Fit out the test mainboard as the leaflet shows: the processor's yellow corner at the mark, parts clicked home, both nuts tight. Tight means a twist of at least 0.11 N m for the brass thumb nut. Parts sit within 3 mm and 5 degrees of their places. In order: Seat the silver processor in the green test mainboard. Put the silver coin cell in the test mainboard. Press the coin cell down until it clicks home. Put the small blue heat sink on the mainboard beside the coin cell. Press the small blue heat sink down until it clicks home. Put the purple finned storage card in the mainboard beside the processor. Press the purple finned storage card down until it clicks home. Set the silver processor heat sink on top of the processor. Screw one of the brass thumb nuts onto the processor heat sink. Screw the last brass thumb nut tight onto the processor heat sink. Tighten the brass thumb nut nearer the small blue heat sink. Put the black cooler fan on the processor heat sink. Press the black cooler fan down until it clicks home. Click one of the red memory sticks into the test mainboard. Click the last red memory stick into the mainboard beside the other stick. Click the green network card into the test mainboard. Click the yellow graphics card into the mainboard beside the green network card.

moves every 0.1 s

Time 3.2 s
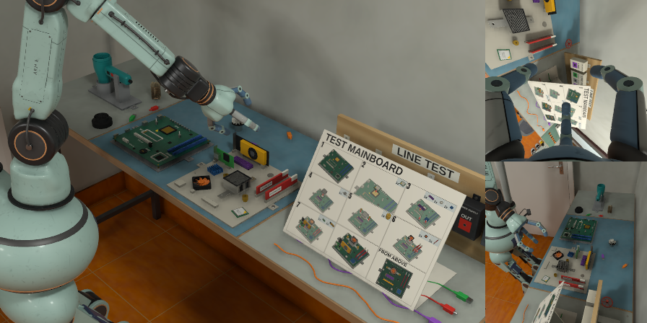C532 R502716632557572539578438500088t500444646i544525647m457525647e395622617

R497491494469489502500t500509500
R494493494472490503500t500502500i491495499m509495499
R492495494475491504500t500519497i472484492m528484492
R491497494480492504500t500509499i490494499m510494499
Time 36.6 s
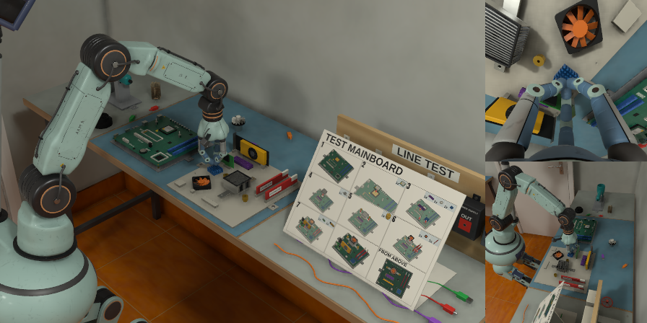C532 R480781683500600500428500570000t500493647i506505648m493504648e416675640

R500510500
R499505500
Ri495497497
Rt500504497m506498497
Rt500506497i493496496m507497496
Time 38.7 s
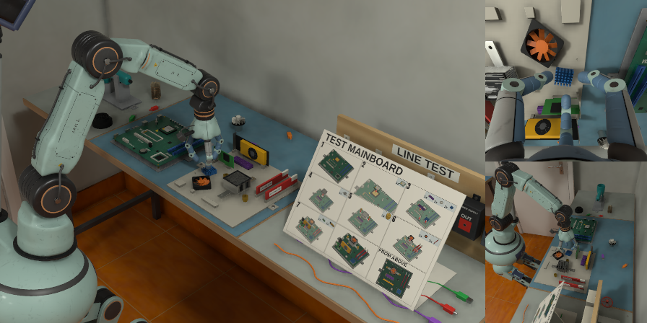C532 R474778682500600500478500598045t500468647i526515647m474515647e411672638

R501494500501550500500
R501495500500549500500
R501496500500546501500
R501497500500543501500
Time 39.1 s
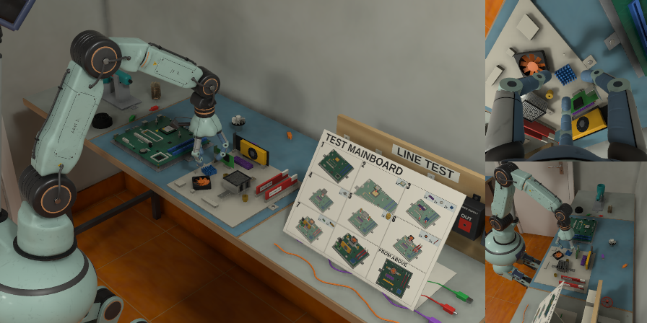C532 R474776682500600501555500583053t500465647i530517647m470518647e410671637

R500498500500536500500
R500500500500527500500
R500503500500516500500
R501506500500508500500
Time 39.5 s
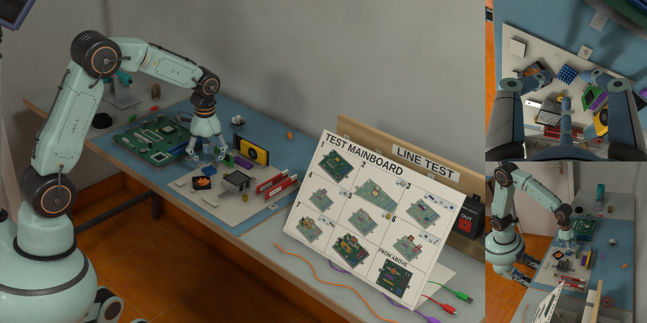C532 R474776682500600500580500560053t500465647i530517647m470518647e410671637

R500505500
R500502500
R500501500
hold
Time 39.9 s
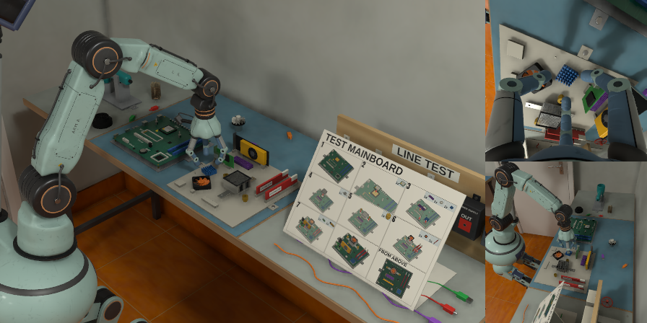C532 R474777682500600500581500559053t500465647i530517647m470518647e411672638

hold
hold
R502507500500502500500
R503515500500504500500
R503519500500504500500
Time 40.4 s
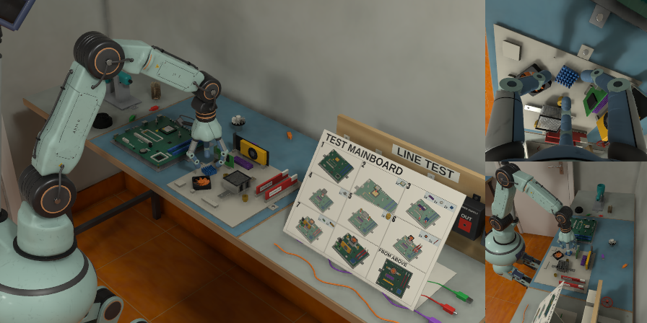C532 R475780682500600500582500557053t500465647i530517647m470518647e413673639

R502518500
R501514500501501500500
R500508500
R500504500
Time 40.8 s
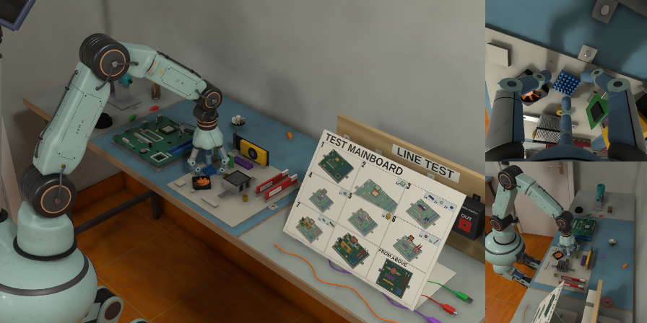C532 R475786682500600501584500555053t500465647i530517647m470518647e415675640

hold
hold
hold
Rt500505500i495498500m504497500
hold
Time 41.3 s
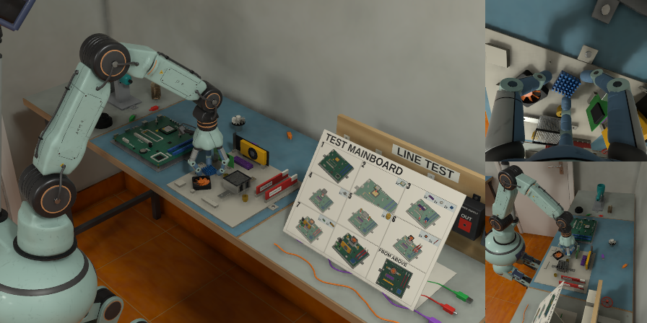C532 R475787682500600501584500555052t500466647i530517647m470517647e415675640

Rt500505500i495497500m504497500
Rt500505500i495497500m504497500
Rt500505500i495497500m505498500
Rt500505500i495497500m505498500
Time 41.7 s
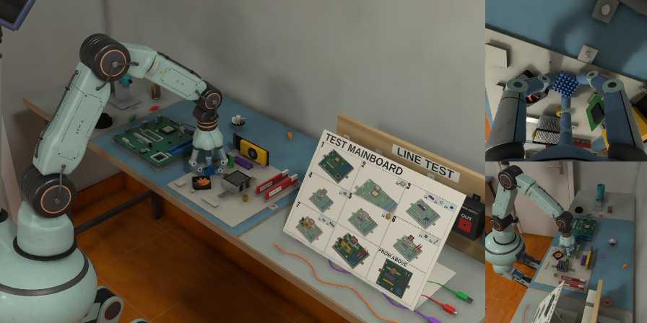C532 R475787682500600501584500555038t500474647i524513647m475514647e415675640

Rt500505500i500500499m500501500
Rt500501499i497499499m502499499
Rt500504498i493496497m507496497
Rt500505498i490495497m510494497
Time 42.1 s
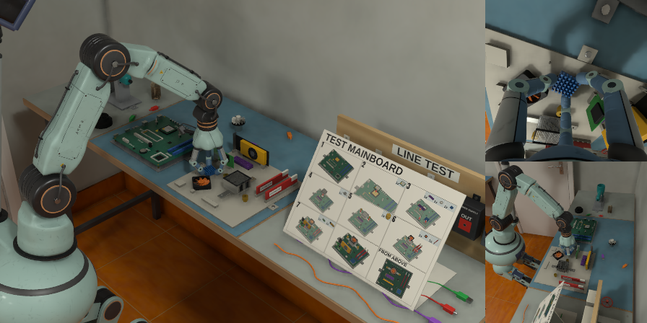C532 R475787682500600501584500555036t500476646i523513647m476513647e415675640

hold
Rm509496497
hold
Rm509497497
hold
R497495501
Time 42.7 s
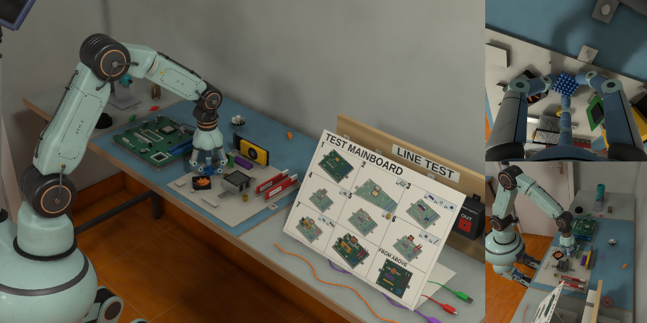C532 R475787682500600501584500555035t500476646i523512647m476513647e415675640

R493487503500499499500
R485483506503498496500
R475484509507497491500
R465486513509496490500
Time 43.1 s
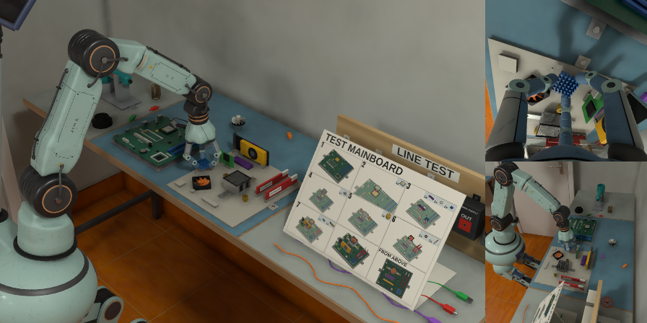C532 R471782684504600504582494556035t500476646i523512647m476513647e407669636

R457488517508495492500
R454491520505494497500i491498497
R452494521500494502500
R457497520495495506500
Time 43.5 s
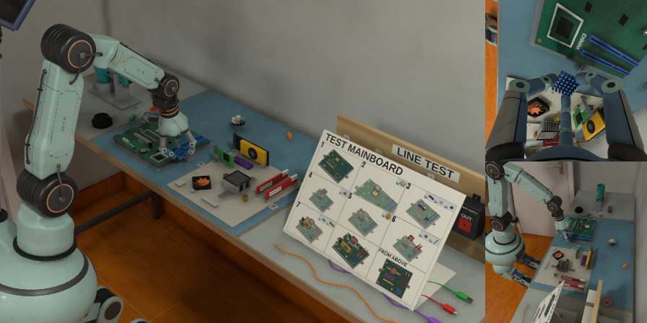C532 R450776693512598514576482562035t500476646i523513647m476513647e395664630

R465500518491495509500
R473504514490496509500
R479508511493497506500
R485511507496498504500
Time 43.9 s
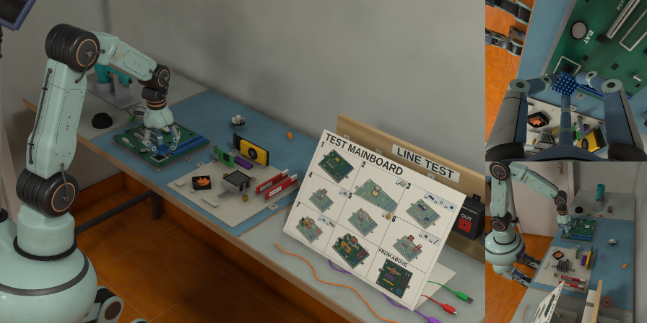C532 R437778699501600502573498568035t500476646i523513647m476513647e397666636

R492511503
R499508501
hold
R500501500
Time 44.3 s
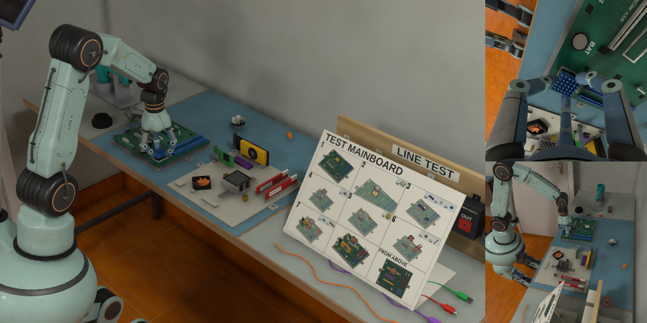C532 R435781700499600500573500568035t500476646i523513647m476513647e399667638

R500501500
hold
hold
hold
R500500500500499500500
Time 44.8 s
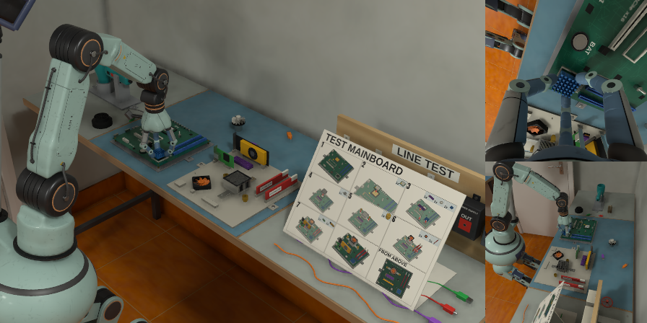C532 R435782700499600500573500568035t500476646i523513647m476513647e399667638

R500501501500498499500
R500503502500498499500
R500504501
R500504500
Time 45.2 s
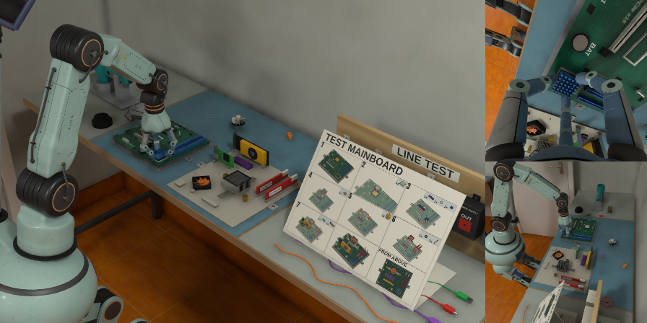C532 R435783700500600500571500570035t500476646i523513647m476513647e399668639

R500503500
hold
Rt500503499m510498497
hold
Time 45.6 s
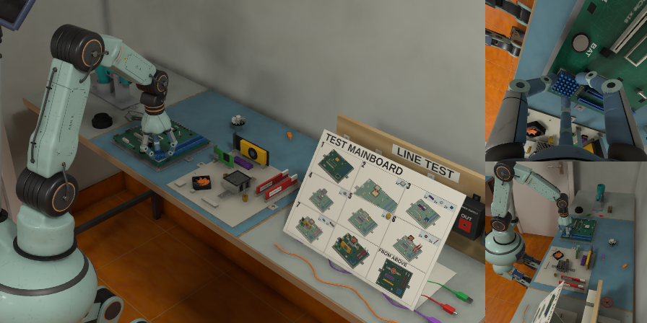C532 R435783700500600500571500570035t500476646i522513647m476513647e399668639

hold
Rt500502500i495499499m505499499
Rt500501500i499500500m500499500
Rt500498500i502501500m498501500
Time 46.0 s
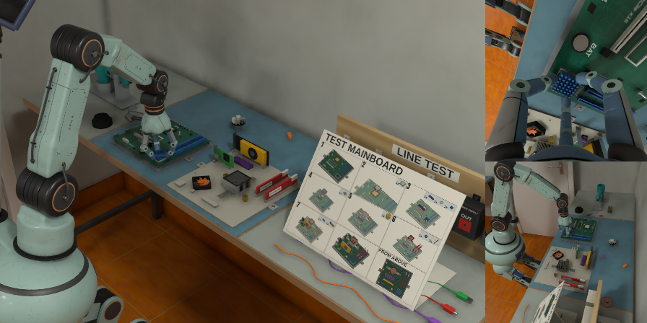C532 R435783700500600500571499570036t500476647i523513647m475514647e399668639

Rt500496500i504502500m497502500
Rt500495500m497502500
hold
Rt500497500m500500499
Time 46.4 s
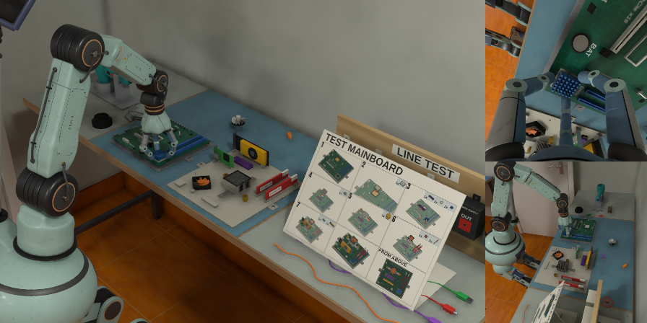C532 R435783700500600500571499570045t500471647i526515647m472516647e399668639

hold
R500497500
R500492499m501500500
R500490499500500501500
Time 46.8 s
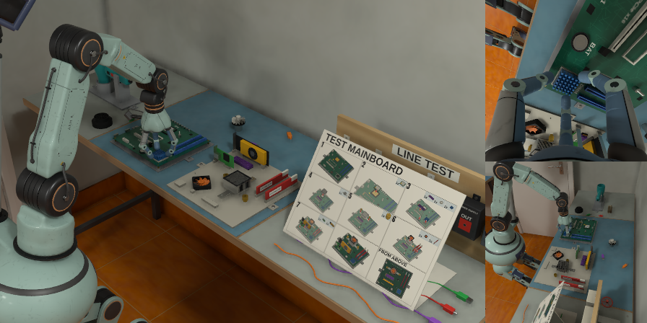C532 R435781700500600500571500570045t500470647i527515647m473515646e399667638

R500492499
R500495499
hold
hold
hold
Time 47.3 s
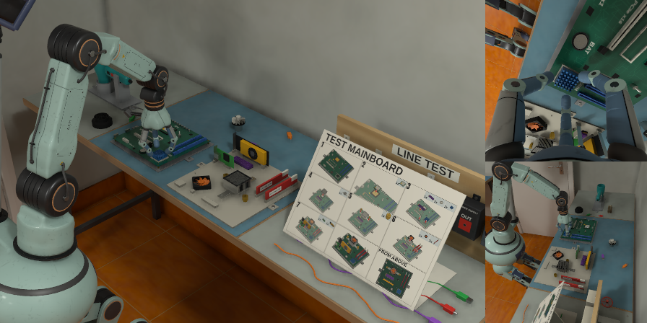C532 R435779700499600500571500570045t500470647i527515647m474515647e398667637

Rt500512500i489494500m510494500
hold
Rt500511500i490494500m510494500
Rt500504498i494496497m505497498
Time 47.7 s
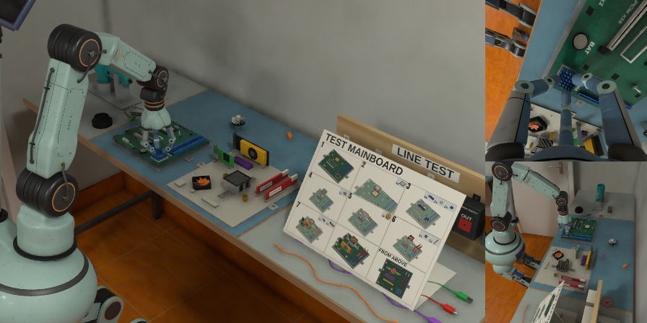C532 R435779700499600500571500570022t500482647i517509647m483510647e398667637

Rt500502500i497499499m503498500
hold
R500501500i500500501m501500501
R500503500
R500505500
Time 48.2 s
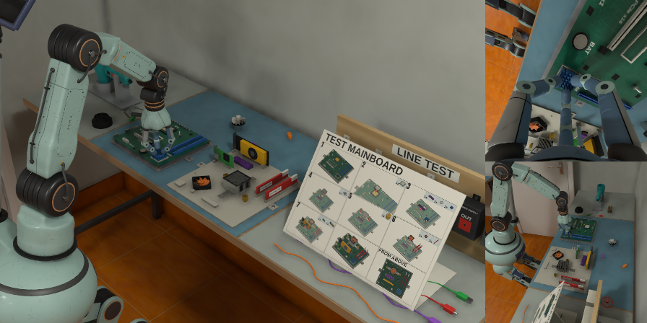C532 R435780700499600500571500570018t500483647i515509647m485509647e398667637

R500508500
R500511500500500500500
R499514500
R499515500i500502501
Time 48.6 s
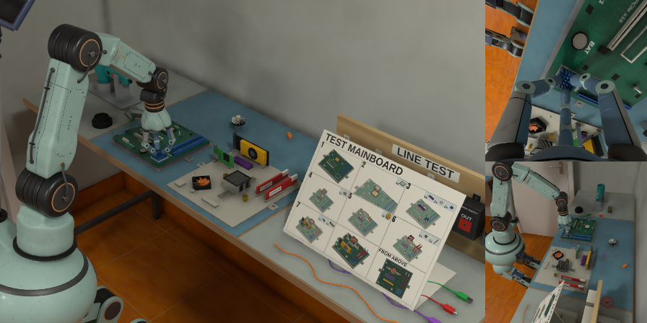C532 R435780700500600501571499570017t500483647i515507646m485507646e398667638

R499515500
R499512500m500502502
R499508500t500501499i500502501m500502501
R499501500t500505498i495499499m505499499
